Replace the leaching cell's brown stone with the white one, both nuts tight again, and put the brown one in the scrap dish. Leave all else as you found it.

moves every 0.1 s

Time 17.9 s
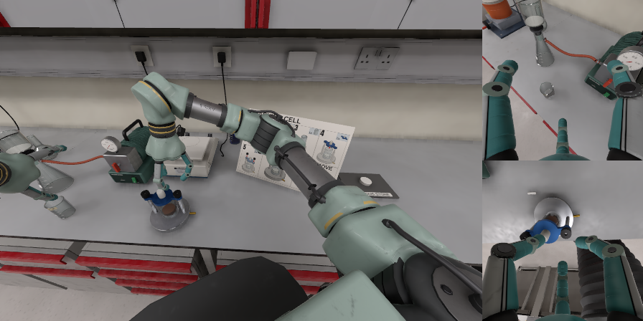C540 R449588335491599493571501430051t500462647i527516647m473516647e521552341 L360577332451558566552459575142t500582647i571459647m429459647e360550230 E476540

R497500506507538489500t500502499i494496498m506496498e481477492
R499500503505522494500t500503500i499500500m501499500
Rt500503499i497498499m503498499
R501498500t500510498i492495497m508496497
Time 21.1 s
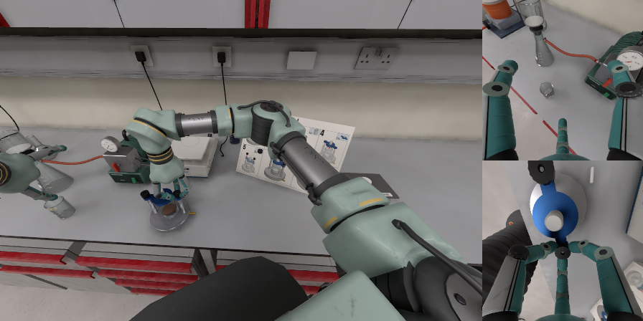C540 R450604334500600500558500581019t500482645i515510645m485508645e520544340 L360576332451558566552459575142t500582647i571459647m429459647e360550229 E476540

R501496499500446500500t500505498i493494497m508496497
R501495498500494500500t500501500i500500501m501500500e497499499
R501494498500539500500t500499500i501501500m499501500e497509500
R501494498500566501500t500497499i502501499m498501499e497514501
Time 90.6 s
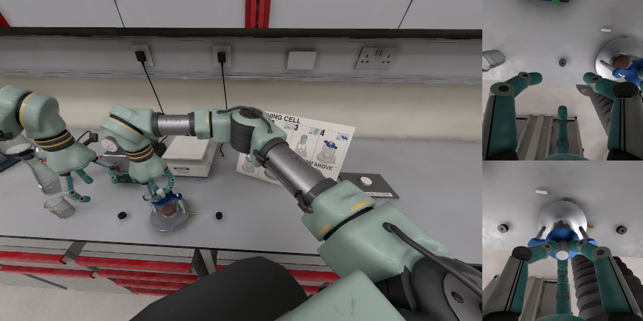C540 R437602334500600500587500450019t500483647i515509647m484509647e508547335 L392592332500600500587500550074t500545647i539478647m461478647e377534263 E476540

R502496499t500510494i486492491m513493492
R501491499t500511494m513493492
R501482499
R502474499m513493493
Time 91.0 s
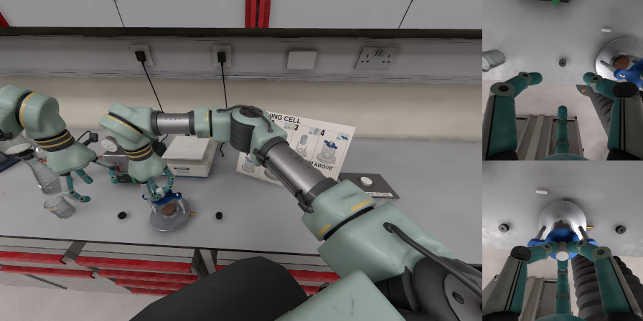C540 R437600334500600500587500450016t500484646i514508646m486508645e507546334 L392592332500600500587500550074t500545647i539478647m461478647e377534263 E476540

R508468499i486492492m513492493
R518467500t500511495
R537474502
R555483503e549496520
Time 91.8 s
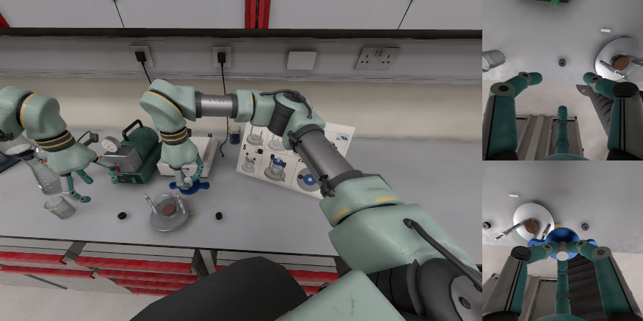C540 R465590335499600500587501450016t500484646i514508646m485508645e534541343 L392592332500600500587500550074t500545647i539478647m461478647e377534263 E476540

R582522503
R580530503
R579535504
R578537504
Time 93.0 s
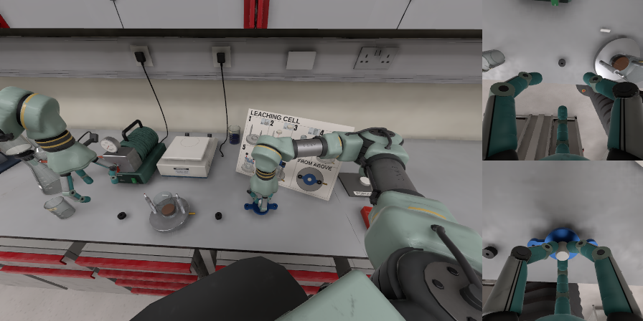C540 R521625338500600500587500450016t500484646i514508646m485508645e590561334 L392592333500600500587500550074t500545647i539478647m461478647e376534263 E476540

Rt500503499i496498499m504498499 L508500499
R500501498t500499500i501500500m499500500 L520500499
Rt500498500i502501500m498501500 L538502499
R500497499t500497499i503502499m497502499 L555503500
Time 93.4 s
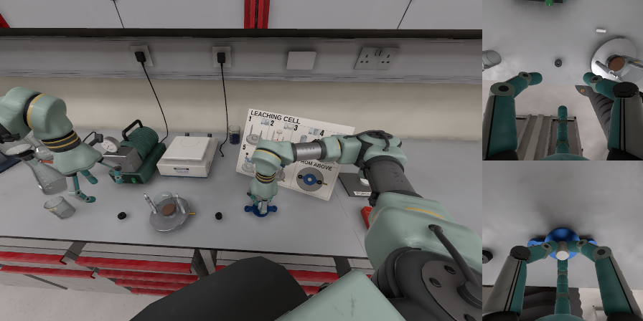C540 R521628338500600500587500450020t500482646i515509646m484509646e591563334 L397593333500600500587500550074t500545647i539478647m461478647e377534264 E476540

R500492499t500497500 L568505501
R500484499t500497500i502502500m497502500 L574506502
R496470499t500489501i510506501m490506501 L575506502e527510533
R491457498t500484501i514508501m487508501 L572505501
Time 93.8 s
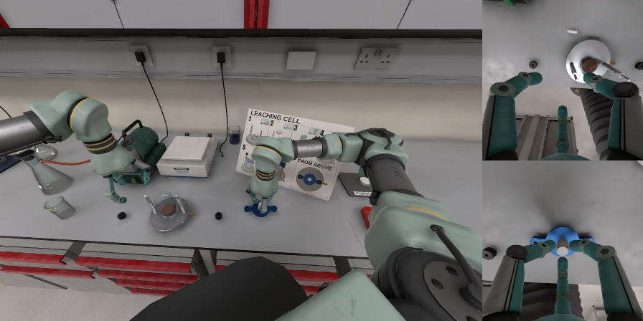C540 R520624338500600500587500450030t500477646i519511646m480512646e590560334 L419595334499600500587500550074t500545647i539478647m461478647e383535272 E476540

R480448497i513507501 L559504500
R469444496 L542502500
R460444495m497502500 L523501499
R456446495 L510500499
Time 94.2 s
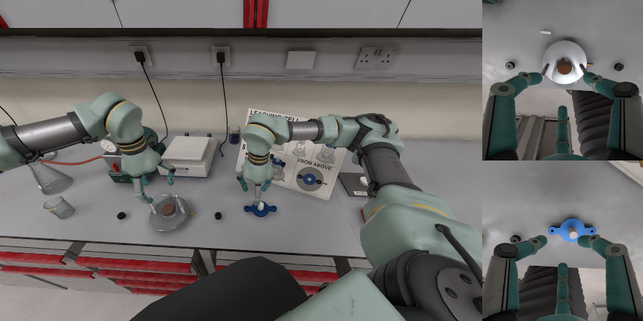C540 R512607338500600500587500450056t500464647i531518647m469518646e582551338 L435596334499600500587500550074t500545647i539478647m461478647e390537279 E476540

R462456495
R471467496
R484481497
R493490498 L501498498
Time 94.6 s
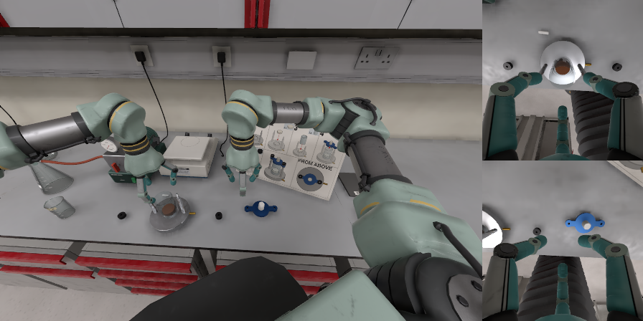C540 R502595337501600500587500450057t500463647i532518647m468519646e572544341 L436596334500600500587500550074t500545647i539478647m461478647e391537280 E476540

hold
hold
hold
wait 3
R498499498 L498499498
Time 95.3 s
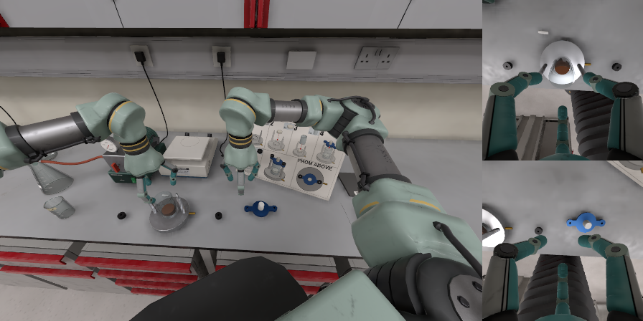C540 R501594337500600500587500450057t500463647i532518647m468519646e571544341 L436596334500600500587500550074t500545647i539478647m461478647e391537279 E476540

hold
hold
hold
hold
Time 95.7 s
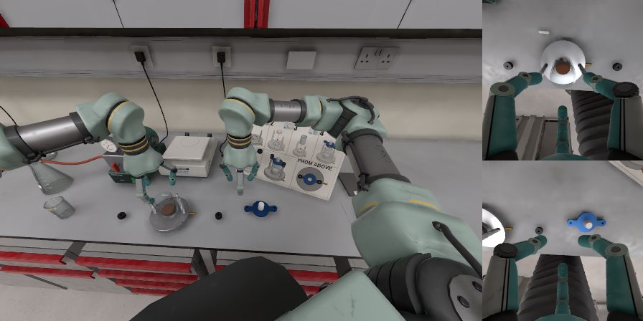C540 R501594337500600500587500450057t500463647i532518647m468519646e570544342 L436596334500600500587500550074t500545647i539478647m461478647e391537279 E476540

L500505498t500498500i499501500m502501500
L500512498t500496499i495503499m505503499
L500524498t500499500i499500500m501500500
L500532499500501500500i500500501m500500501
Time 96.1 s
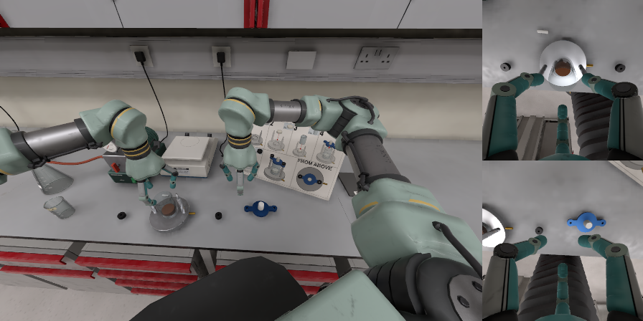C540 R501594337500600500587500450057t500463647i532518647m468519646e570544342 L436601334500600500587500550068t500543646i536479646m464479646e390539279 E476540

L500534499t500501500i501499500m499499500
L500532499
L500523498
L500515498t500496500i497502500m503502500
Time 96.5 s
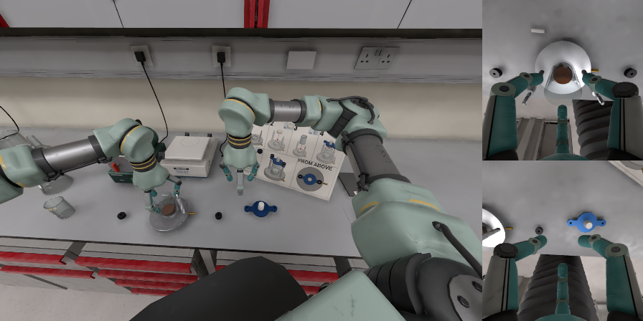C540 R501594337500600500587500450057t500463647i532518647m468519646e570544342 L436611333500600500587500549070t500543646i537478646m463478646e390546280 E476540

L500507498i496503500m504503500
L500503499t500495500
Lt500495500i496502500m504502500
Lt500495500i496502500m504502500
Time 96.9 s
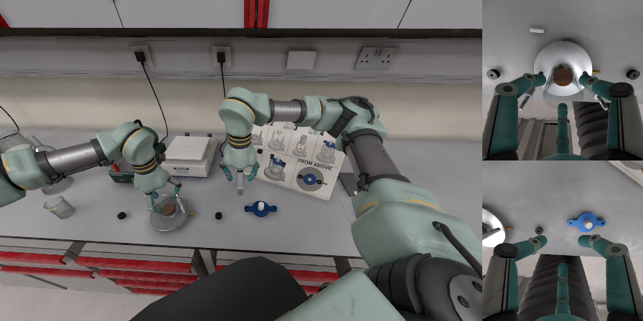C540 R501594337500600500587500450057t500463647i532518647m468519646e570544342 L436612334500600500587500549059t500537646i532481646m468481646e390547280 E476540

Lt500499500i498501500m502501500
Lt500495498i493504498m507504498
L500496498t500490497i487508496m514508496
L500492498t500487496i484509494m517510494
L500483498t500488497i485509495
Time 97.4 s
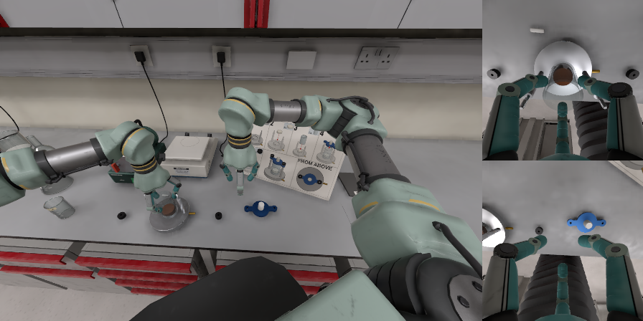C540 R501594337500600500587500450057t500463647i532518647m468519646e570544342 L436611333500600500587500549054t500535646i530483646m470482646e390547280 E476540

L500474499m515509495
L500460499
L500449499
L500438499
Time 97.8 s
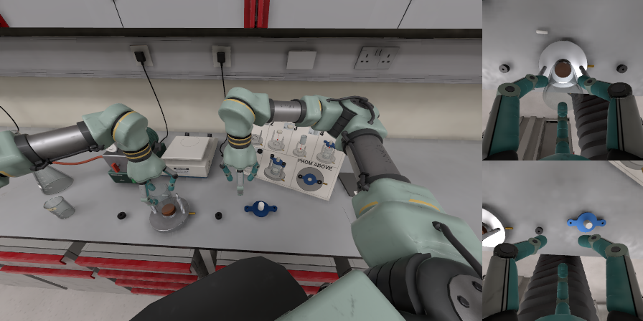C540 R501594337500600500587500450057t500463647i532518647m468519646e570544342 L436599334500600500587500549053t500535646i530483646m470482646e390540279 E476540

R498499498 L498434498
R492499498 L488439496
R482500497 L475449494
R465500496 L454467492
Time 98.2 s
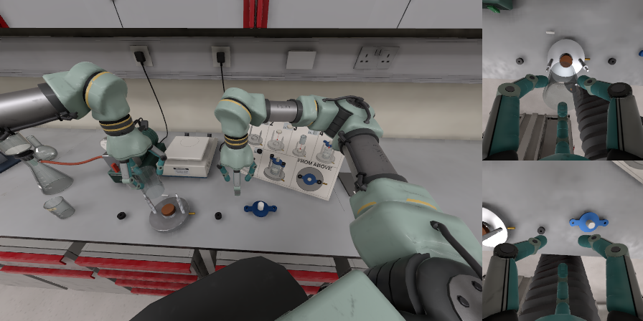C540 R498595337500600500587500450057t500463647i532518647m468519646e567544342 L431580333500600500587500549053t500535646i530483646m470482646e390527276 E476540

R449500495e447503507 L437482490
R436500494e435505506 L423494487
R430500494e429502502 L418499486
R428500493e429502498 L416500486
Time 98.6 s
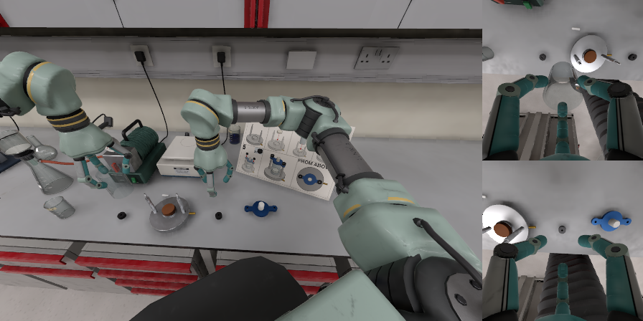C540 R478595336501600500587499450057t500463647i532518647m468519646e550544344 L408578330500600500587500549053t500535646i530483646m470482646e382525266 E476540

R428500493 L418500486m515510495
R429500493 L420500486
R429500494 L425501487
R431500494 L439501489
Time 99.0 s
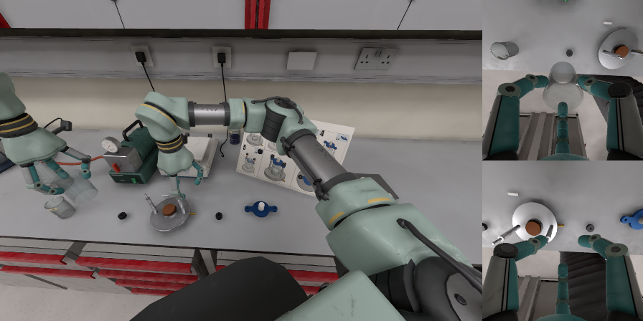C540 R455596335501600500587499450057t500463647i532518647m468519646e527544342 L382579327501600500587499549053t500535646i529483646m470483646e375526257 E476540

R435500494 L456500492
R448500495 L476499495
R463499497 L490498497
R480499498
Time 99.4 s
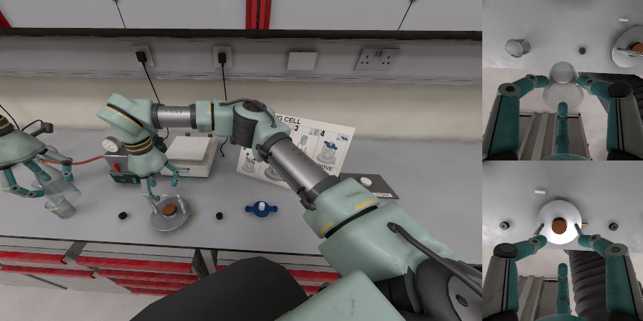C540 R438596334501600500587499450057t500463647i532518647m468519646e509543335 L373580325501600500587499549053t500535646i529483646m470483646e374526254 E476540

hold
hold
hold
R501499499500500501500
hold
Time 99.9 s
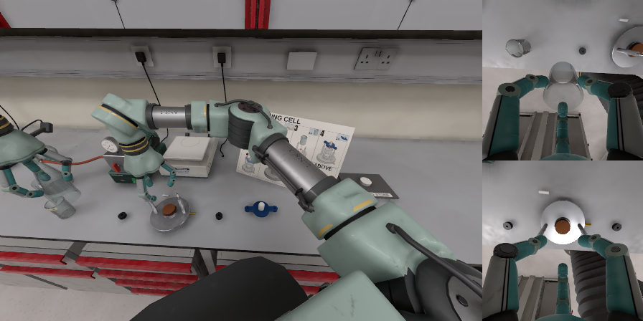C540 R436596333500600500587500450057t500463647i532518647m468519646e507543334 L373580325500600500587500549053t500535646i529483646m470483646e374526254 E476540

hold
hold
hold
R504498500 L504498500
hold
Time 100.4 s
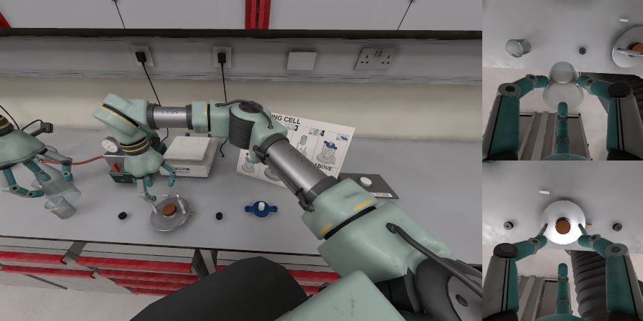C540 R436596334500600500587500450057t500463647i532518647m468519646e507543334 L373580325500600500587500549053t500535646i529483646m470483646e374526254 E476540

R504498500 L504498500
hold
hold
Li486508496m514511495
hold
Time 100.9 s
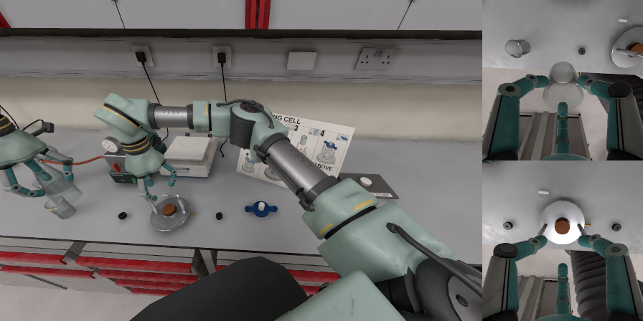C540 R437596334500600500587500450057t500463647i532518647m468519646e508543334 L374580326500600500587500549053t500535646i529483646m470483646e374526254 E476540

R502500499t500501499i499499499m500499500
R502506499t500501500i499500500m501499501
R502515499m501499500
R502529499
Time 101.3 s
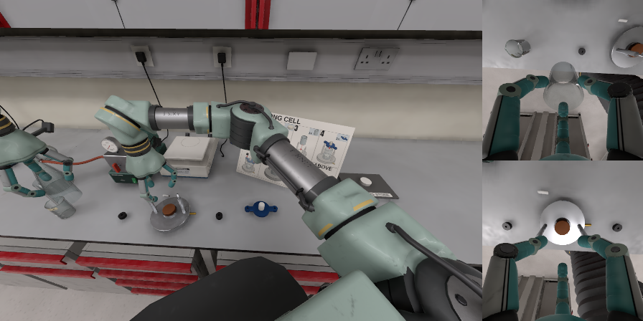C540 R437598334500600500587500450056t500464647i531518647m469518647e508544335 L374580326500600500587500549053t500536646i529483646m469484646e374526255 E476540

R501541500 L502498499i488509496m516509495
R501550499e498539500 Le503501504
R501553499 Le502504506
R502549498
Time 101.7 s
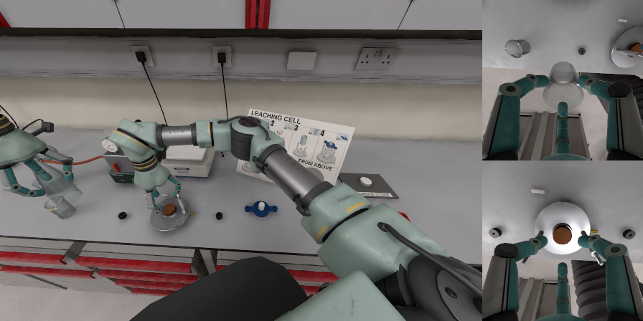C540 R437612334500600500587500450055t500464647i531518647m469518646e508554335 L374579326500600500587500549053t500536646i530484646m470483646e374526255 E476540

R502540499
R502528499 Li486508495m514510495
R502517499t500506500i496497500m504498500
R501508499
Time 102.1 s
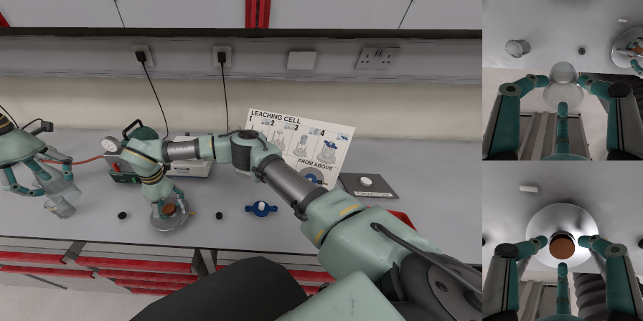C540 R437624334500600500587500450053t500465647i530518647m470517646e508562335 L374579325500600500587500549053t500536646i530484646m470483646e374526254 E476540

R501504499t500506500i496497500m504498500
Rt500505500i495497500m504498500
Rm504498500
Rt500502499i497499499m502499499
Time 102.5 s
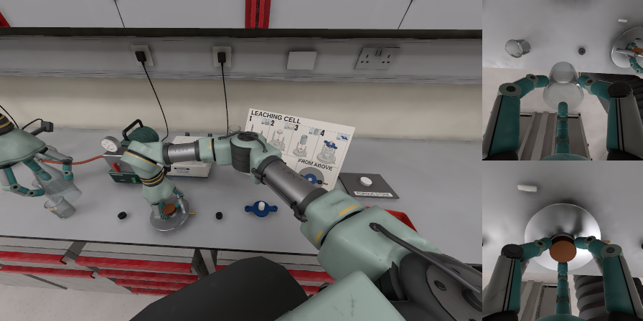C540 R437625334500600500587500450042t500472647i525515647m475515646e508563334 L374579325500600500587500549053t500536646i529484646m470483646e374526255 E476540

R502498499t500507497i492495496m507496497
R502495499t500512495i486492493m513492494
R502489500t500513495i484491493m515491494
R502477500i485491494
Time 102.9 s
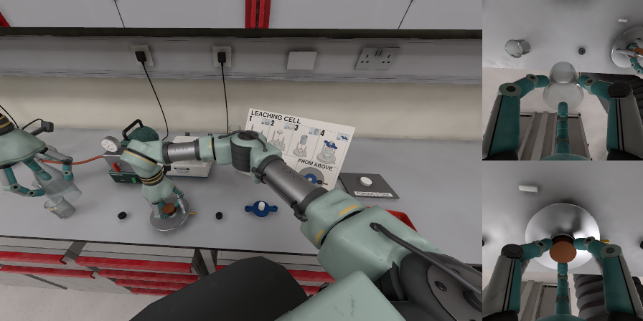C540 R437623334500600500587500450038t500474646i524514646m476514645e508562335 L374579325500600500587500549053t500536646i529484646m470483646e374526255 E476540

R502464499i486491494
R502451499
R502442499
R503438499
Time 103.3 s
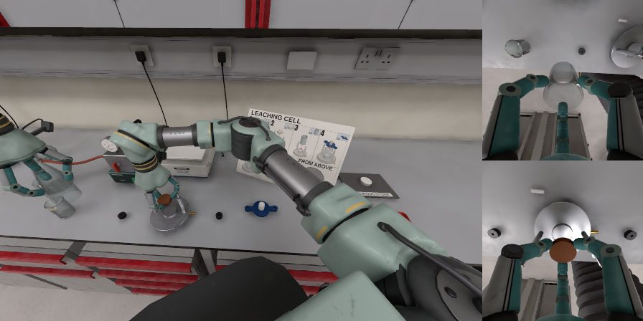C540 R437609334500600500587500450038t500474646i524514646m476514645e508553335 L374579325500600500587500549053t500536646i529484646m470483646e374526254 E476540

R508440499
R522450499e515471505
R538463498
R558479499
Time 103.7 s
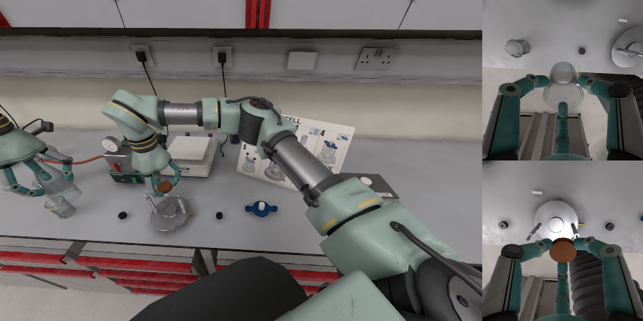C540 R444593334500600500587500450038t500474646i524514646m476514645e513542337 L374579326500600500587500549053t500536646i529484646m470483646e374526255 E476540

R572490499
R581499499
R584503499500501499500
R584505500500502499500e578512512
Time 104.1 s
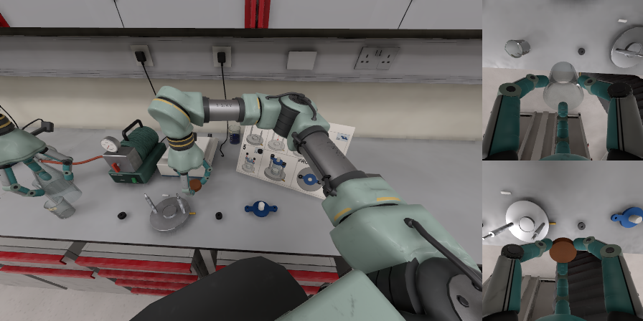C540 R469593333500600501586501450038t500474646i524514646m476514645e535542343 L374579325500600500587500549053t500536646i529484646m470483646e374526254 E476540

R584505500
R584506501499503500500
R584507501499503499500
R584507501499503499500
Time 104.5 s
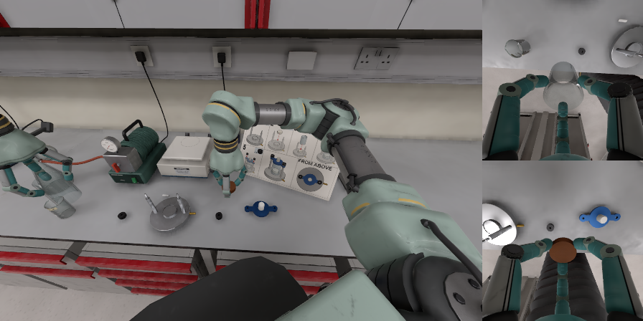C540 R495595334499600500585501447038t500474646i524514646m476514645e561546344 L373579325500600500587500549053t500536646i529484646m470483646e373527254 E476540

R584506501500503499500
R584506501
R584506501500503500500
R583506501
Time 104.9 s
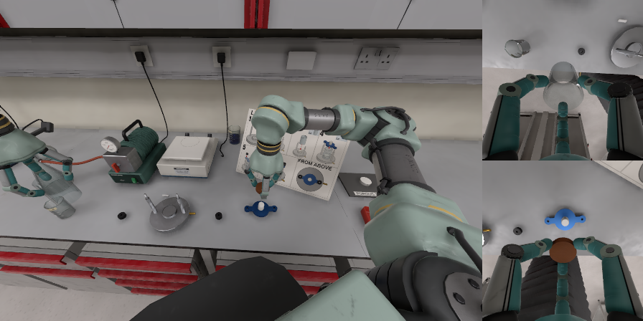C540 R522598334499600500583501444038t500474646i524514646m476514645e589547335 L373579325500600500587500549053t500536646i529484646m470483646e373527254 E476540

R583506501500503500500
R582506501
R582506500500503499500
R582507498500503499500
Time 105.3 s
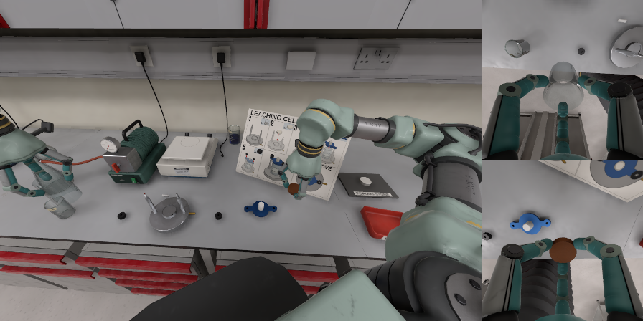C540 R549600335499600500582501442038t500474646i524514646m476514645e614550317 L373579326500600500587500549053t500536646i529484646m470483646e373527255 E476540

R582507495500503499500
R582507492500504499500
R582507489500504499500
R581507487500504499500
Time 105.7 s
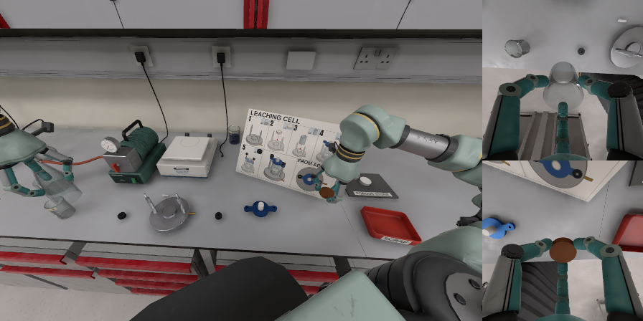C540 R575603332499600500579501439038t500474646i524514646m476514645e630553294 L373579326500600500587500549053t500536646i529484646m470483646e373527255 E476540

R581507485500504499500e526507429
R581507485500504499500e520506433
R581508485500504499500e515504438
R580509485500504500500e510501445
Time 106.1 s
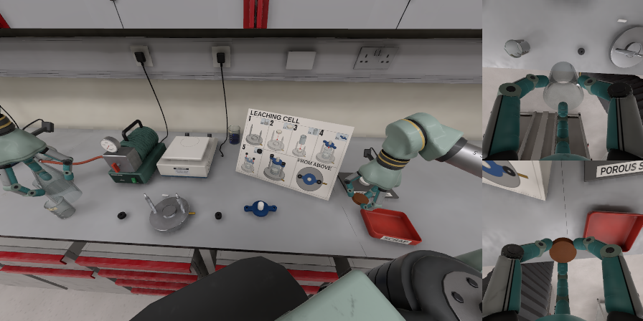C540 R601606328500600500576500435038t500474646i524514646m476514645e638555271 L373579326500600500587500549053t500536646i529484646m470483646e373527255 E476540

R579511486e507498450
R577515486500502499500e503499460
R571517487
R556516489
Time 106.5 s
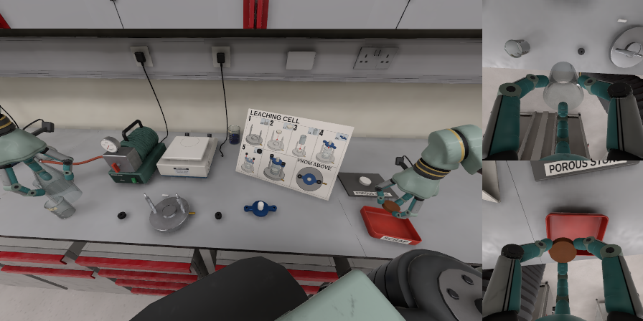C540 R626611324499600500575500434038t500474646i524514646m476514645e639554256 L373579326500600500587500549053t500536646i529484646m470483646e373527256 E476540

R540512491
R522506495
hold
hold
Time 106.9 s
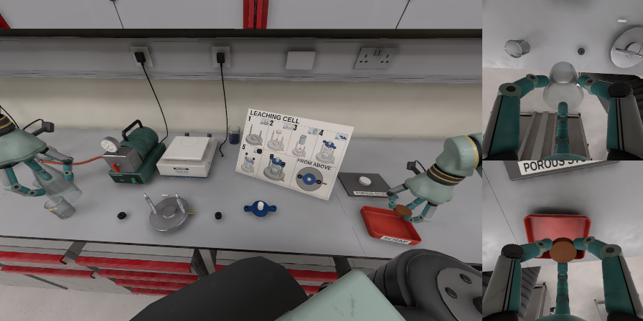C540 R633614322500600500575500434038t500474646i524514646m476514645e639554252 L373579326500600500587500549053t500536646i529484646m470483646e373527256 E476540

R500498498i486490494m515493494 Li487509495m514511495
hold
hold
hold
